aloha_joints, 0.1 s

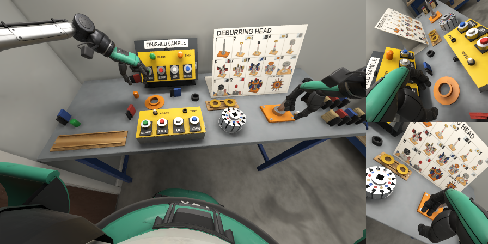R joints 108 89 -100 126 76 -65 31, 431 -311 149, -12 -3 -99, 98 16 -12, 24, tips 15 27 125, 24 66 125, 6 66 126, -10 40 66, -21 39 59. L joints 115 61 -118 83 133 -58 -61, 538 282 134, -1 1 -100, -37 93 1, 46, tips 15 -16 124, 24 -77 126, 6 -77 126, -10 -40 66, -21 -39 60. Torso joints 265. Base. Head 9 49. Camera 119 11 467, 57 10 -82, 15 -99 -2
[2.003, 1.063, -2.066, 1.456, 2.317, -1.016, -1.068, 0.48, 0.015, -0.016, 0.124, 0.024, -0.077, 0.126, 0.006, -0.077, 0.126, -0.010, -0.040, 0.066, -0.021, -0.039, 0.060, 1.881, 1.547, -1.744, 2.199, 1.325, -1.140, 0.545, 0.25, 0.015, 0.027, 0.125, 0.024, 0.066, 0.125, 0.006, 0.066, 0.126, -0.010, 0.040, 0.066, -0.021, 0.039, 0.059, 0.265, 0.000, 0.000, 0.000, 0.149, 0.859]

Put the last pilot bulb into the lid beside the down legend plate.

[2.003, 1.062, -2.066, 1.456, 2.316, -1.016, -1.067, 0.48, 0.016, -0.016, 0.124, 0.024, -0.078, 0.126, 0.006, -0.077, 0.126, -0.010, -0.040, 0.066, -0.021, -0.039, 0.059, 1.849, 1.572, -1.726, 2.038, 1.378, -1.131, 0.416, 0.24, 0.015, 0.027, 0.125, 0.024, 0.066, 0.126, 0.006, 0.066, 0.125, -0.010, 0.040, 0.066, -0.021, 0.039, 0.059, 0.265, 0.000, 0.000, 0.000, 0.148, 0.857]
